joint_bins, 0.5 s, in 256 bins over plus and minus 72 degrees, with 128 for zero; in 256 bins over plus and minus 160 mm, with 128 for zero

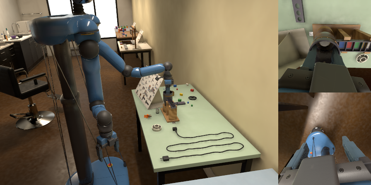R joints 80 -6 117 0 -111 -25, 135 -520 138, 0 0 -100, -82 -58 0, 94. L joints -12 35 67 0 -102 2, 627 98 179, 0 0 -100, -17 -99 0, 42. Torso joints 782. Base. Camera 202 -1451 886, 11 91 -40, 99 -14 -5

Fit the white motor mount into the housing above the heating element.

128 128 128 128 128 128 255 114 122 148 128 114 131 140 128 128 128 128
